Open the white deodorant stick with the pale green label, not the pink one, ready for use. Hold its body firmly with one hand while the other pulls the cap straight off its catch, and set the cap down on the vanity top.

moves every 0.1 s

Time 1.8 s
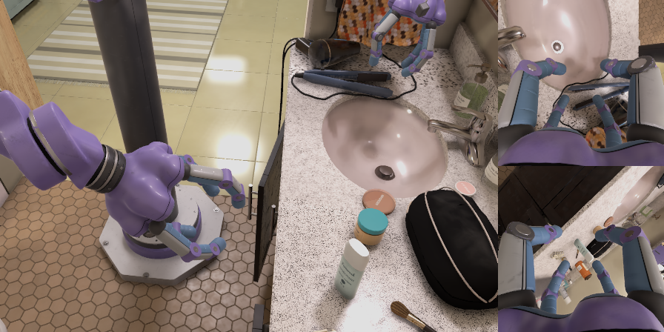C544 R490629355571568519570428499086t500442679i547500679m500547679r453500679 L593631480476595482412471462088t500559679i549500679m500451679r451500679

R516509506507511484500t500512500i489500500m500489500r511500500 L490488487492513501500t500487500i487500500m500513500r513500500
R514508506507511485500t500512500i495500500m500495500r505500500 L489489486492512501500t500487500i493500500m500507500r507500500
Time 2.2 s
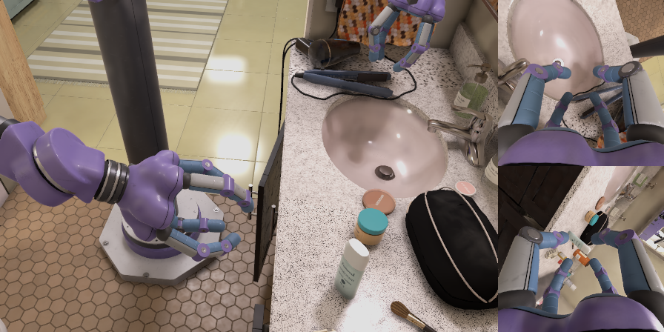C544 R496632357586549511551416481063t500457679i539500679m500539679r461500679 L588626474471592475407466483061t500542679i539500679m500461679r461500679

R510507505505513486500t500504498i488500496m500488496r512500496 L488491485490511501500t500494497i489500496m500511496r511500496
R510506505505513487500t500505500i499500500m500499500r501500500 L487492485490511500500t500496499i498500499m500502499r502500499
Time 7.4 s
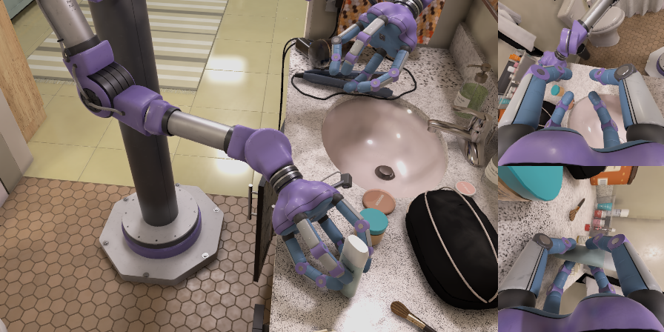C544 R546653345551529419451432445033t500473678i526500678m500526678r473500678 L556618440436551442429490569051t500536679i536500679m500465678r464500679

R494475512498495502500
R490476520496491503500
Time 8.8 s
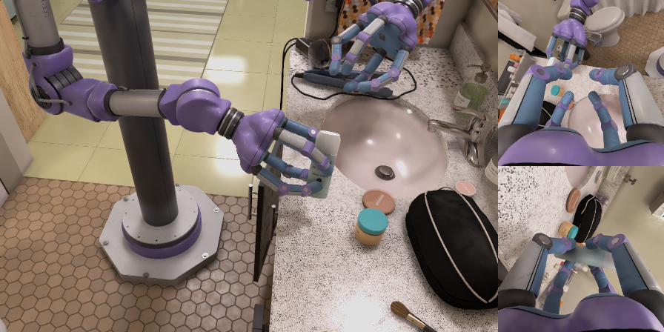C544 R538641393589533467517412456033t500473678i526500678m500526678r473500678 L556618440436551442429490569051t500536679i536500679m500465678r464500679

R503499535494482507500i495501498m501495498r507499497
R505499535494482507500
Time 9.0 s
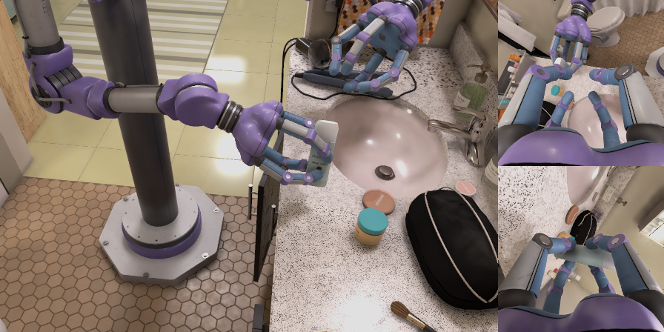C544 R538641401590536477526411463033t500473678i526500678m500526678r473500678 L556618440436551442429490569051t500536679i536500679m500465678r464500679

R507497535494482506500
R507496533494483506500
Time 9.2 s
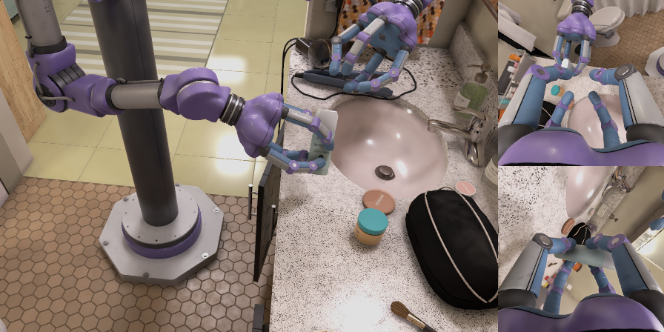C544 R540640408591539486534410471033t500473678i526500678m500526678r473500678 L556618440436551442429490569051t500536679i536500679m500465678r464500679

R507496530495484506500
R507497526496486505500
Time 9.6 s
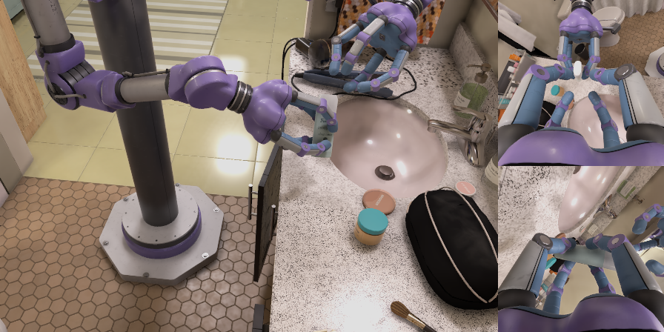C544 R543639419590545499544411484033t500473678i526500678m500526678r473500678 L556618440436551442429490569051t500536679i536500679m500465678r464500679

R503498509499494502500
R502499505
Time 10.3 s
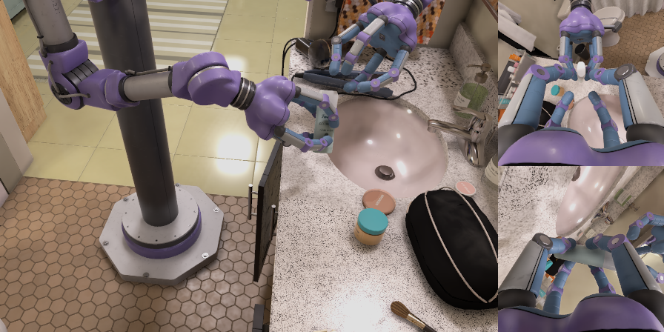C544 R543638421589546502546412487033t500473678i526500678m500526678r473500678 L556618440436551442429490569051t500536679i536500679m500465678r464500679

L492504494499499500500
L485509489499498500500
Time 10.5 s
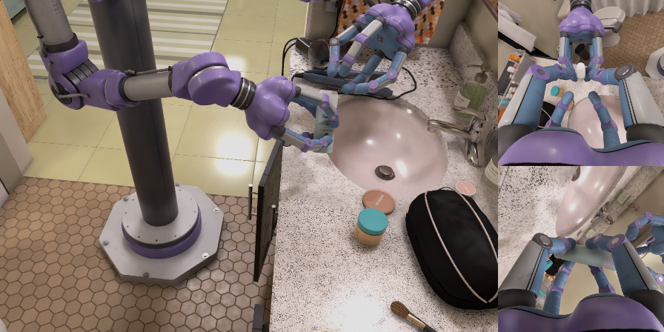C544 R543638421589546502546412487033t500473678i526500678m500526678r473500678 L555618439437551442428490569051t500536679i536500679m500465678r464500679

L481512485500498500500
L480513484500498500500
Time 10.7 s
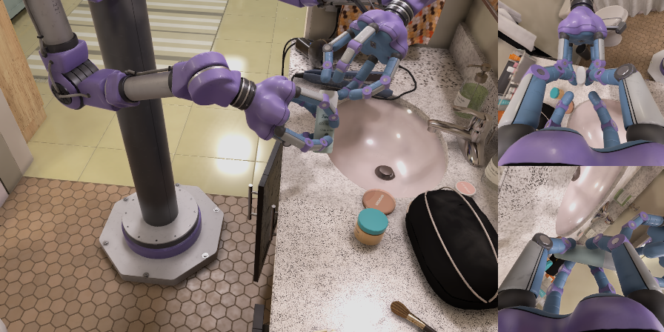C544 R543638421589546502546412487033t500473678i526500678m500526678r473500678 L551621436438551441427490568051t500536679i536500679m500465678r464500679

L484511486
L490508491
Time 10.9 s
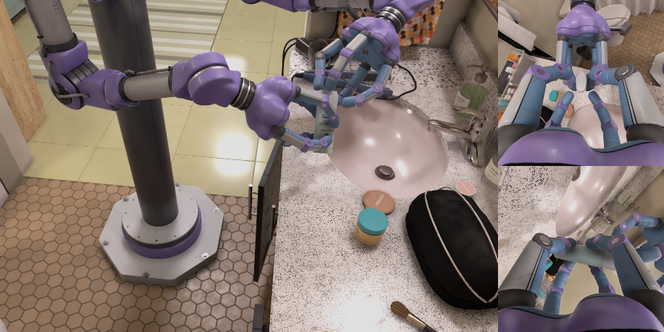C544 R543638421589546502546412487033t500473678i526500678m500526678r473500678 L547623432438551440426490567051t500536679i536500679m500465678r464500679

L494505494
L497503497
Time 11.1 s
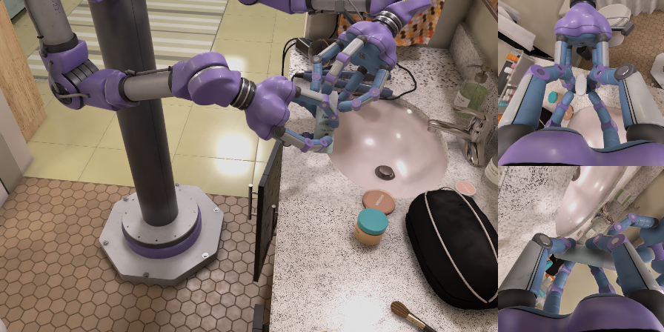C544 R543638421589546502546412487033t500473678i526500678m500526678r473500678 L546625431438551440427490567051t500536679i536500679m500465678r464500679

Rt500505498i495502498m500495498r507498497 L499501499
hold
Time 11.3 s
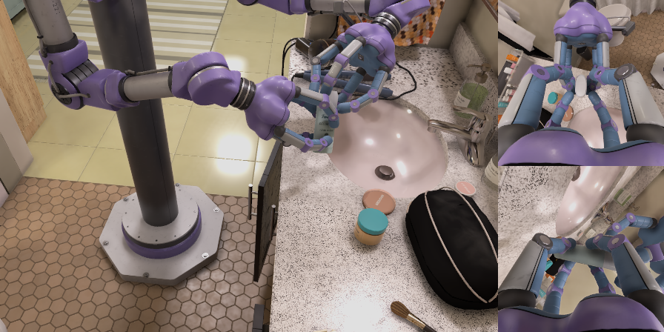C544 R543638421589546502546412487033t500473678i526500678m500526678r473500678 L545625431438551440427490567051t500536679i536500679m500465678r464500679

hold
L499499500t500496501i494500500m500504501r506500500
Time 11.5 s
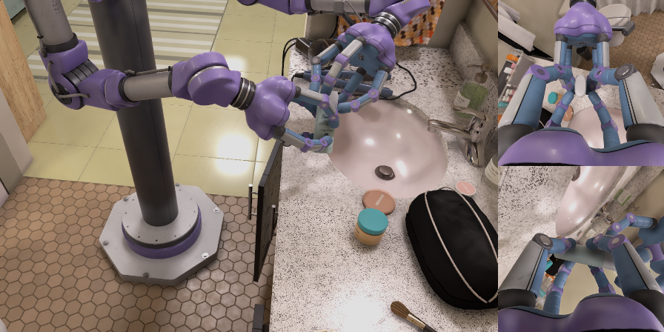C544 R543638421589546502546412487033t500473678i526500678m500526678r473500678 L545625431438551440426490567051t500536679i536500679m500465678r464500679

L498499499
Lt500495500i494500500m500505500r506500500
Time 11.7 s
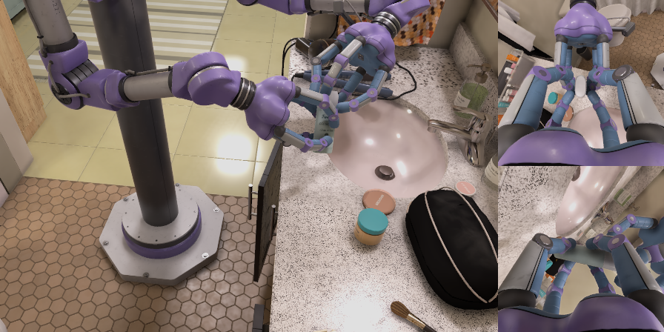C544 R543638421589546502546412487033t500473678i526500678m500526678r473500678 L545625431438551440426490567046t500533679i532500679m500467679r468500679

Lt500494500i494500500m500506500r506500500
Lt500494500i494500500m500506500r506500500
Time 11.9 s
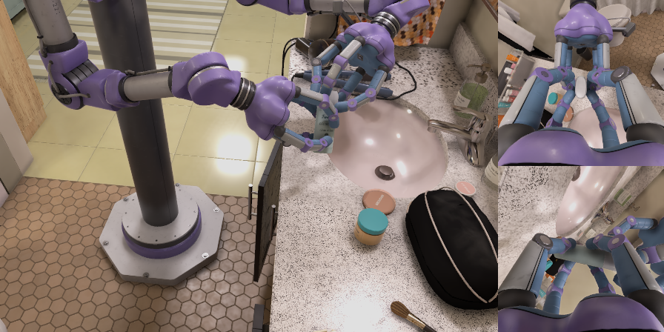C544 R543638421589546502546412487033t500473678i526500678m500526678r473500678 L545625431438551440426490567042t500530679i530500679m500469679r470500679

Lt500494500i494500500m500505500r506500500
Lt500494499i494500499m500506499r506500499
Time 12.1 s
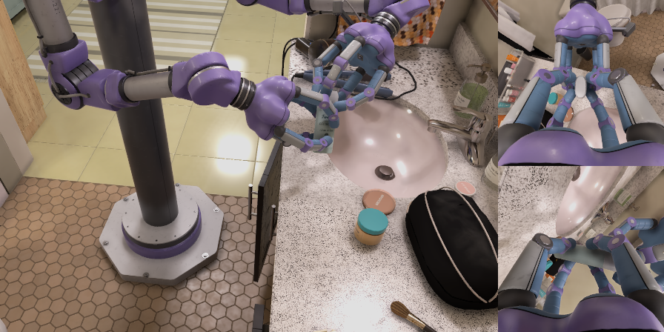C544 R543638421589546502546412487033t500473678i526500678m500526678r473500678 L545625431438551440426490567033t500526679i526500680m500473679r474500680

Lt500494499i498500499m500501499r501500499
Lt500496498i493500497m500506497r507500497
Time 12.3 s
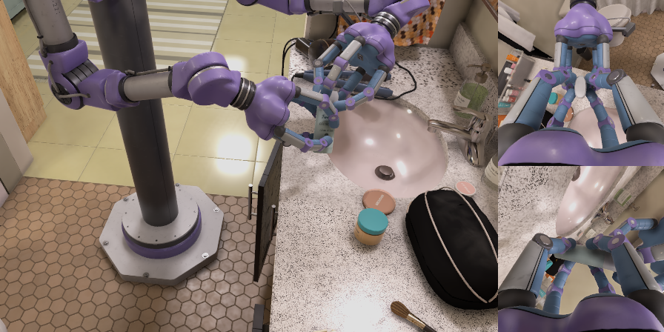C544 R543638421589546502546412487033t500473678i526500678m499526678r473500678 L545625431438551440426490567031t500524680i525500680m500473680r474500680

Lt500493496i488500494m500512494r513500494
Lt500490494i483501491m500517491r517500491
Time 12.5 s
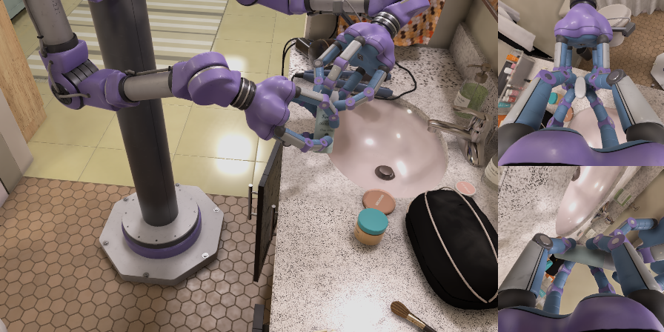C544 R543638421589546502546412487033t500473678i526500678m499526678r473500678 L545625431438551440426490567029t500523679i524499679m500474679r476500679

Lm500516492r516500492
Lt500491495m499515493
hold
Ri495500498m502495498r507499497 Lr515499492
hold
Rt500507497i492500497m502492497r510499496 Lt500489494i481502490m499518491r518498490
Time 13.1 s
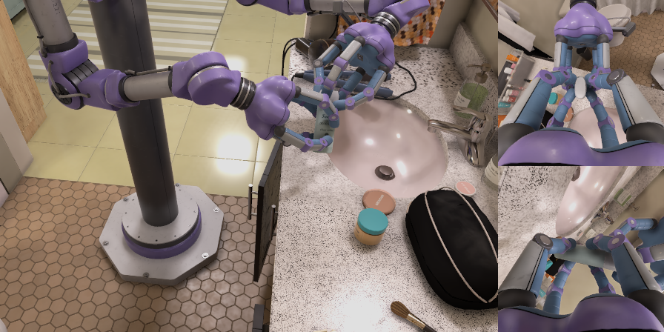C544 R543638421589546502546412487033t500474678i526500678m500526678r473500678 L545625431438551440426490567028t500523678i524499679m500475678r476501679

Rt500513493i483500492m501482491r519499490 Lt500482490i472502484m499527485r527498484
Rt500520489i473500485m501472484r529499483 Lt500480488i469502481m499530482r530498481
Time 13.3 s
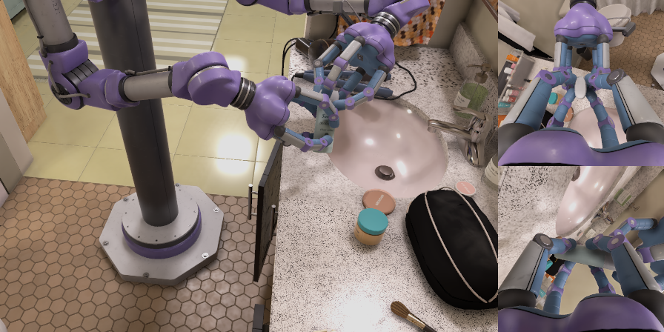C544 R543638421589546502546412487032t500474678i526500678m500526678r474501678 L545625431438551440426490567028t500523678i524499678m501475678r476501678

Rt500520488i473501484m501472483r530498482 Lr530498481
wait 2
L500499501
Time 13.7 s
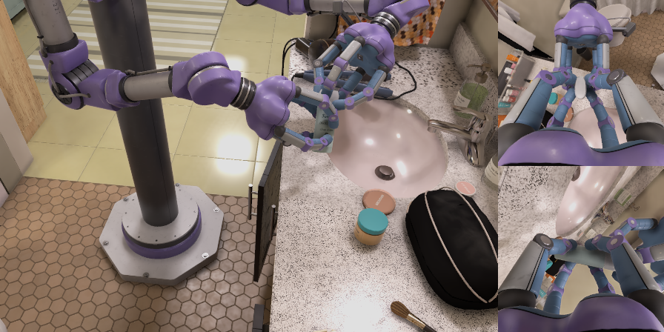C544 R543638421589546502546412486029t500476677i524500677m499525677r475502677 L545625431438551440426490567026t500522678i523499678m501476678r477501678

L500497502
L501495503
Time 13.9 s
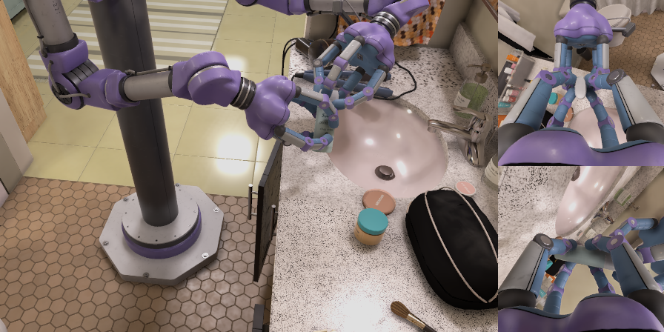C544 R543638421589546502546412486029t500476677i524500677m500525677r475502677 L545624431438551440426490567026t500522678i523499678m501476678r477501678

L501494505
L501491507
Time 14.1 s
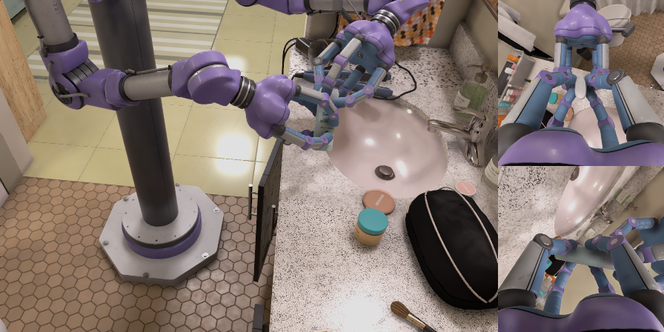C544 R543637421589546502546412486029t500476676i524500677m500525677r476503677 L545624431439551440426490567026t500522678i523499678m501476678r477500678

Rt500518490i474502484m501472483r527495483 L502487509i470504481m498530482r530497481
L503484510
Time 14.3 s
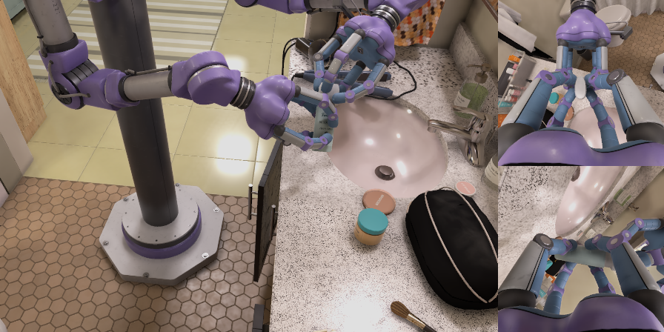C544 R543638421589546502546412486029t500476677i524499677m500525677r476502677 L545622433439551440426491567026t500522678i523499678m501476678r477501678

L502487510
L500489508
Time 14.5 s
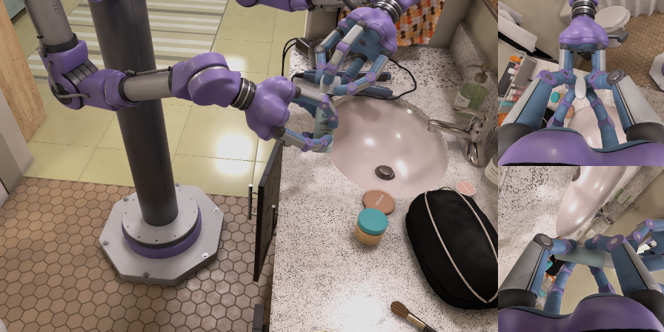C544 R543639421589546502546412487029t500476677i524499677m500524677r476502677 L546618435439551440426490567026t500522678i523499678m501476678r477501678

Ri474504484m501473484r528495483 L500491507
L500495504
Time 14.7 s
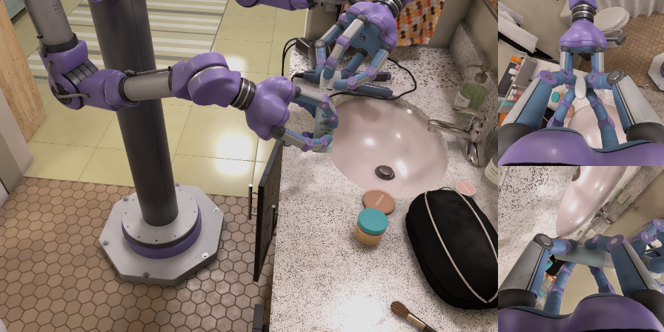C544 R543638421589546502546412487029t500476677i524499677m500524677r476502677 L546616437439551440426490567026t500522678i523499678m501476678r477501678

hold
hold
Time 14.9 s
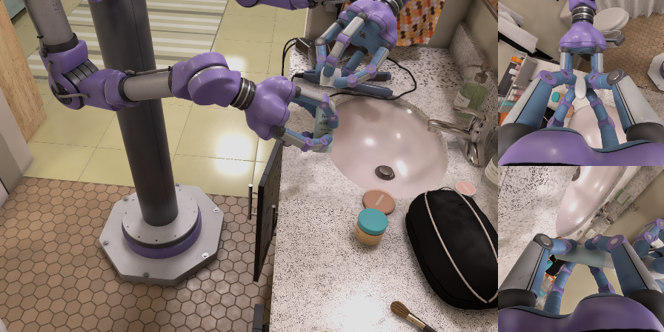C544 R543638421589546502546412487029t500476677i524499677m500524677r475502677 L546616437439551440426490567026t500522678i523499678m501476678r477501678

R500501496500502499500t500516491i477505487m502476487r525494486 L503501501501500500500t500483490i473505483m497526484r527495484
R501502490501504498500t500513493i482505491m502481490r520494489 L506503504502498500500t500486493i478505488m497521489r522495488
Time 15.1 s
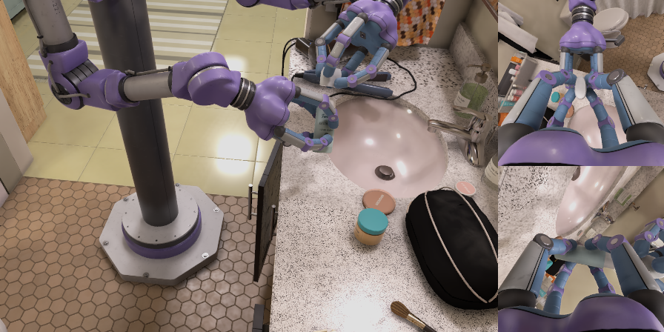C544 R543638420589546501545412486029t500476677i524499677m500524677r475502677 L546616437439551440426490567026t500522678i523499678m501476678r477501678

R501503481503508497500t500510495i486505493m502485493r516494492 L510507509503496501500t500489494i481505490m497517491r518495490
R501501473505512495500t500509496i489505495m502488494r514494493 L514510514505494502500t500491495i484505492m497515493r515495492
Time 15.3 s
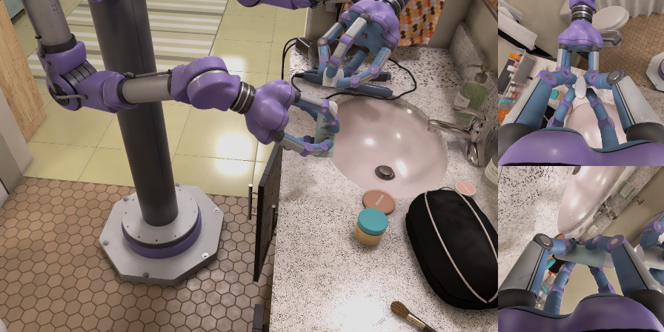C544 R543639416590544498543411482030t500475677i524500677m500525677r475501678 L548617439440552440425488565027t500522678i523499678m501476678r477501678

R501501466506515494500t500508496i491505495m502489495r512494494 L520510521507492502500t500492496i486505493m496513494r513495493
R502499463506517494500t500507497i492505497m503491496r511494495 L523508526508491502500t500492496i487505493m496511494r512494494
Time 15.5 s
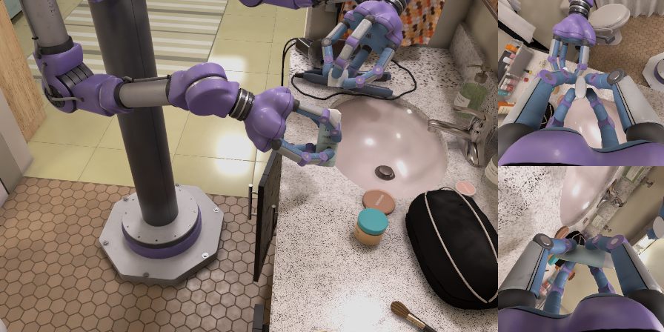C544 R544639409591540490537411474031t500475678i524500677m499525678r474501678 L552619443443554439421484560028t500523678i523500679m501476678r476501678

R503496461506518494500t500506497i493505497m503492496r510494495 L522505532509490502500t500493497i488505494m496510495r511494495
R503495461506518493500i494505497r509494495 L518502536510490502500i489505494r510494495
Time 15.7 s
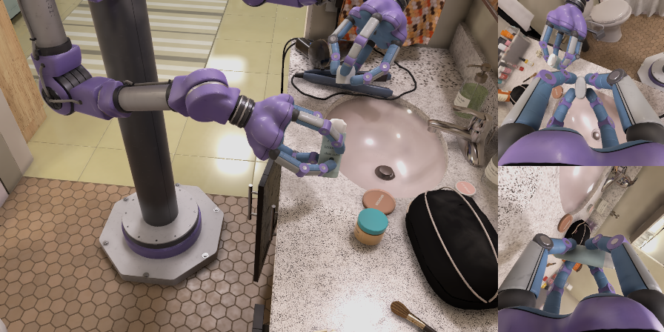C544 R544638401591537481529411465031t500474678i525500678m499525678r474501678 L557620450446558438417479552028t500523678i524500679m501475678r476500679

R502494461506518493500m503493497r509494496 L507499539510490502500t500494497i489505495m496509496
R502493462506519493500t500506497i494505497r508494496 L497498539509490503500i490505495
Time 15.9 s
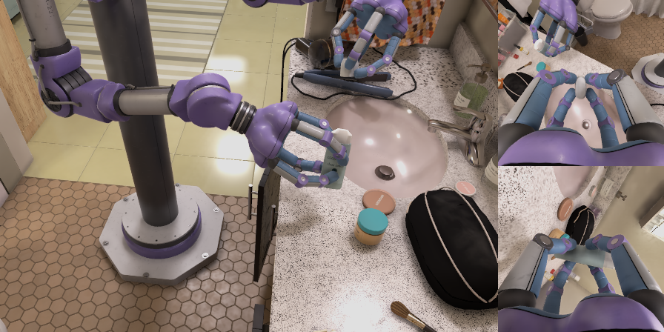C544 R545637392590534472520411458031t500474678i525500678m499525678r474500678 L560620458450561439414474544028t500523679i524500679m501475678r476500679

R502491462506519493500 L485502537509490503500r509495496
R503492462506519494500m503493497 L477507532510490503500
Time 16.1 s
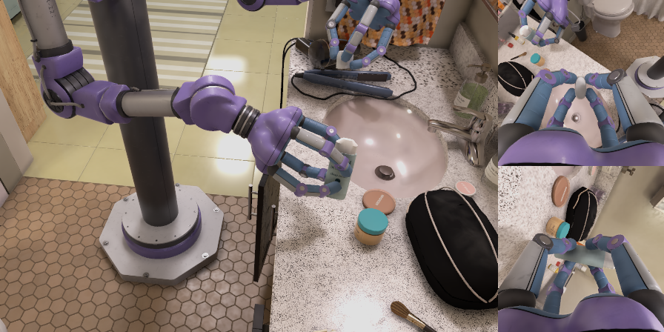C544 R545635384587531462510413452032t500474678i525500678m499525678r474500678 L557621466454565439411470535028t500523678i524500679m501475678r476500679

R503492461506518494500t500505497i495505497m503494497 L472516525510491503500m495508496
R503493461506518493500 L474524519510491503500
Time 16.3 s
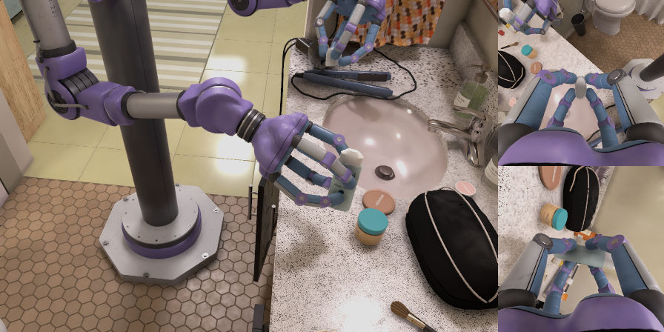C544 R545634375583529452500415447032t500474678i525500678m499525678r474500678 L552623472458568440409467526028t500523678i524500679m501475678r476500679

R503494461506519493500i495504498 L478532512510491504500t500495497
R503495461506519494500m504494497 L483536508510491504500
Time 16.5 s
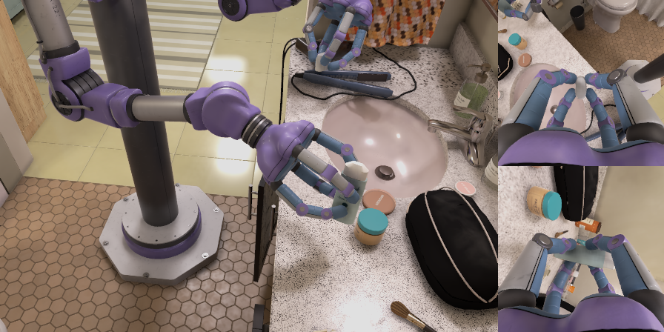C544 R546632367578528443489418444032t500474678i525500677m499525678r474500678 L547630475461572442409463517029t500523678i524500679m501475678r476500679

R503499461506519494500 L488538505509491503500
R503503461506519494500 L492536502508491502500
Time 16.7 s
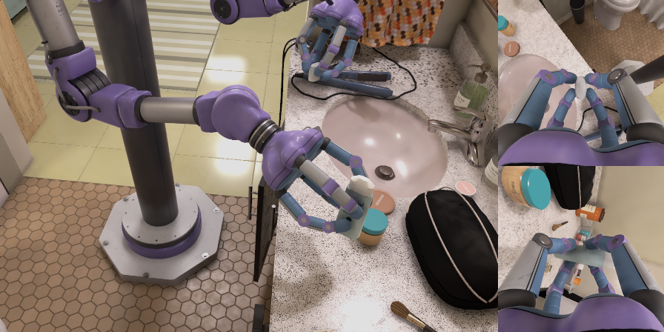C544 R546632358571527435478421443032t500474678i525500678m499525678r474500678 L545638476463575445409460508029t500524678i524500679m501475678r476500679

R503512466507518494500 L495534501508492502500
R503520472506517494500 L498531501507493502500
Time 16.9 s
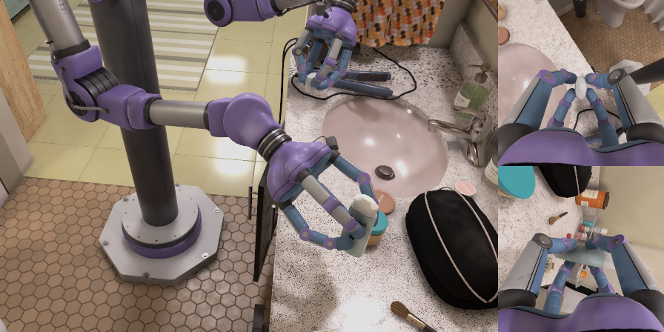C544 R547634350564528428467425442032t500474678i525500678m499526678r474500678 L544646477465577447409459500029t500524678i524500679m501475678r476500679

R502526481505516494500 L499527500505494501500
R501528489505515495500 L499524500504496500500
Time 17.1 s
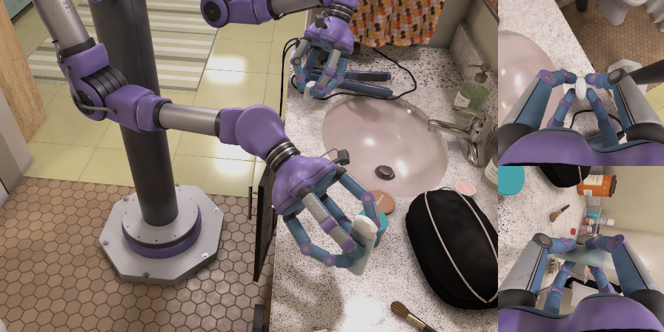C544 R547639345556528422457429444032t500474678i525500678m499526678r474500678 L543652477467579448410458494029t500524678i524500679m501475678r476500679

R501530495504511496500 L499521500
R501529498503508497500 L500518500
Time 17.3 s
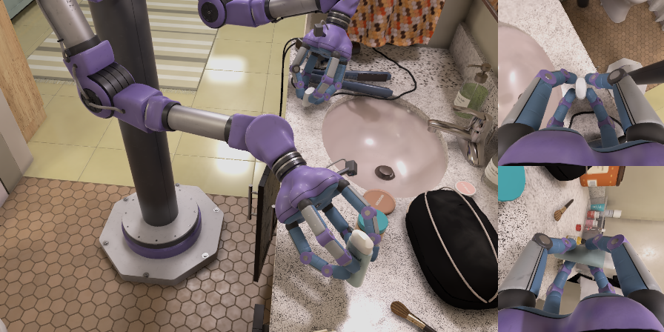C544 R547646344551529419450433445032t500474678i525500678m499526678r474500678 L543656477467580449410458492029t500524678i524500679m501475678r476500679

R500525499 L500514500
R500519500 L500510500
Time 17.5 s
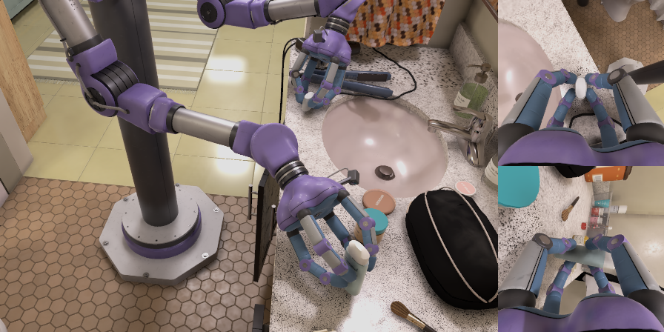C544 R547651343548529417447434446032t500474678i525500678m499526678r474500678 L543659477467580449410458492029t500524678i524500679m501475678r476500679

R499514501 L500507500
R500509501 L500504500
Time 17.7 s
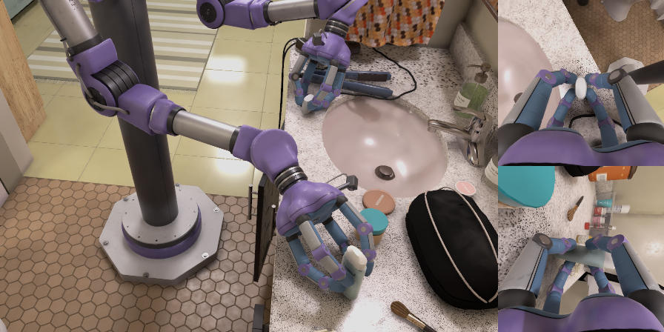C544 R547654344548529417447434446032t500474678i525500678m499526678r474500678 L543661477467580449410458492029t500524678i524500679m501475678r476501679

hold
hold
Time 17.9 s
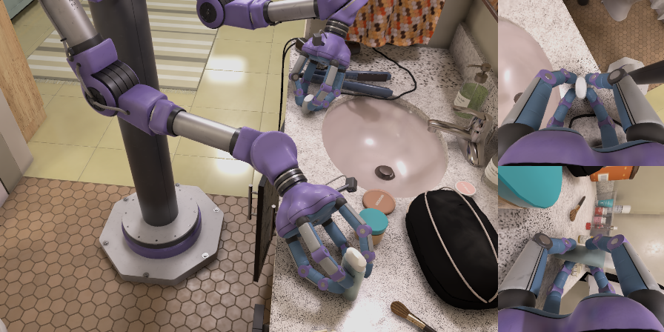C544 R547655344548529417447434446032t500474677i525500678m499526678r474500678 L543661477468580449410458492029t500524678i524500679m501476678r476501678

hold
Rt500503499i497502499m502497499r504497499 Lt500497499i495502498m497504498r504497498
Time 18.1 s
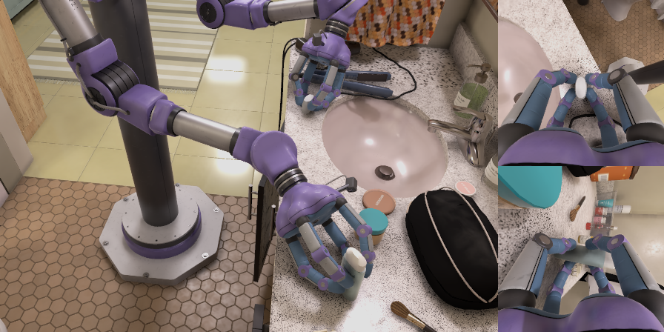C544 R547655344548529417448434446032t500474678i525500678m499526678r474500678 L543661477468580449410458492029t500524678i524500679m501476678r476501678

Rt500501500i499500500m500499500r501500500 Lt500500501i499500500m500501500r501500500
Rt500498500i502500500m500502500r498500500 Lt500502500i502500500m500498500r498500500
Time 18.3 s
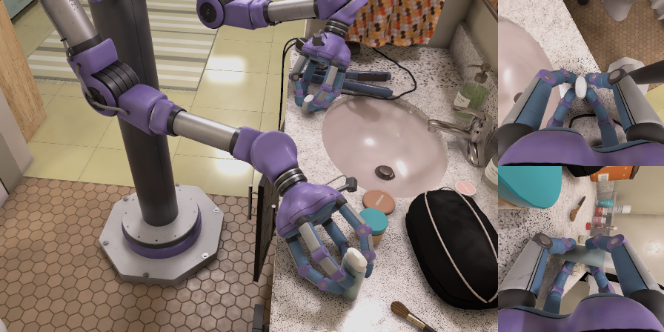C544 R547655344548529417448434446033t500473678i526499678m499526678r473501678 L543661477468580449409458492030t500525679i525500679m502475678r476501678

Rt500496500i504501500m500504500r496499500 Lt500504499i504500499m499495500r495500500
Rt500489500i512501500m501511500r490499500 Lt500508499i508500499m498491500r490499500
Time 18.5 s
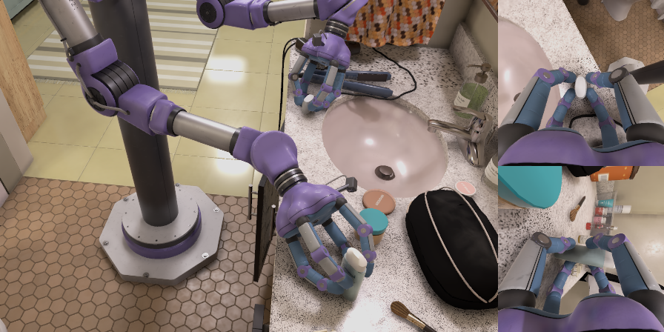C544 R547655344548529417448434446039t500470678i528500678m499529678r471501678 L543661477468580449410458492034t500528678i528500678m502474677r475502677

Rt500488500i512501500m501511500r488498500 Li509500500m498489501r488498501
Rt500493501i508500501r492499501 L500502501i505500500m497488502r487497502
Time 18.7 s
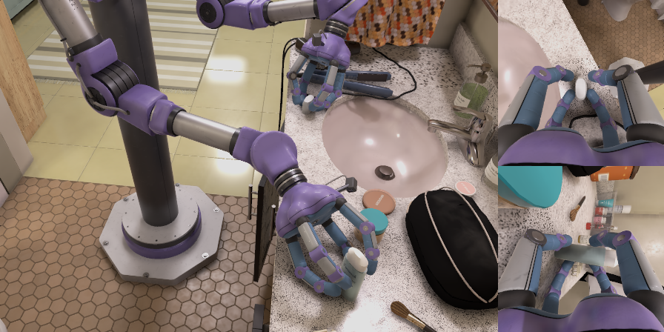C544 R547655344548529417448434446055t500462678i536500678m500536678r463500678 L543661476468580449409458492042t500533678i534500679m502471676r472502676

Rm500503501 Lm497488503r488497503
Rt500501501 Lm497488503r488497503
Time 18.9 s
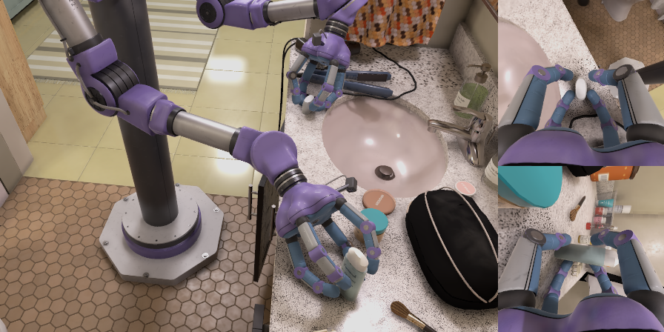C544 R547655344548529417448434446057t500461679i538500679m500538679r461500679 L543661476468580449409458492044t500533678i534500678m501469676r470502676

Lm497488504r488496504
Lm497488505r488496505
Lm497488505r488496505
